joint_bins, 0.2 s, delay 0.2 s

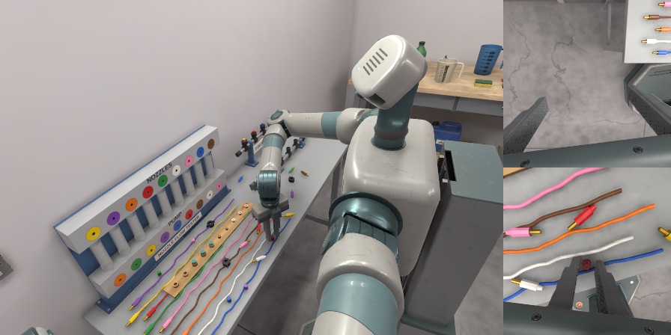R joints 73 29 -101 133 -114 86 -39, 378 -87 23, -1 0 -100, -57 -82 1, 25. L joints 18 108 -22 111 105 -81 14, 397 602 261, 0 0 -100, 0 -100 0, 128. Torso joints 773. Base. Camera 76 613 876, 38 -73 -57, -91 -40 -9

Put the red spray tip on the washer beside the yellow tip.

128 128 128 128 127 128 128 51 128 128 128 128 128 128 128 255 128 128 128 128
